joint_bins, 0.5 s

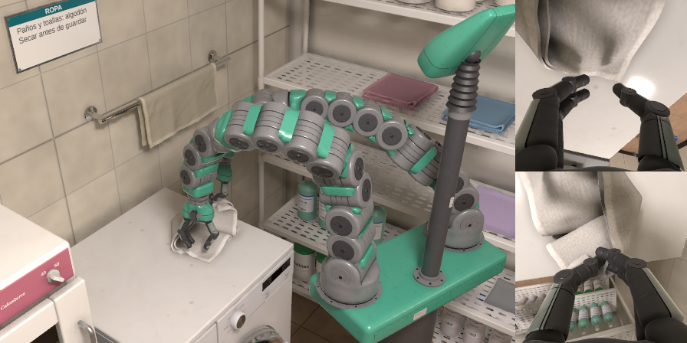R joints -66 17 10 10 -13 24 31, 521 380 954, 15 16 -98, 92 33 19, 0, tips 0 -1 145, 12 0 146, -12 13 147. L joints 28 4 16 29 -45 19 31, 397 502 911, -1 7 -100, -76 -64 -3, 33, tips 0 26 146, 12 -24 147, -12 -24 147. Camera -900 1138 2051, 71 -46 -53, -55 -84 0

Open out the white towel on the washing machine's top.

128 128 128 128 128 128 128 0 128 128 128 128 128 128 128 128 128 128 128 128 128 129 128 129 67 128 128 128 128 128 128 128 128 128
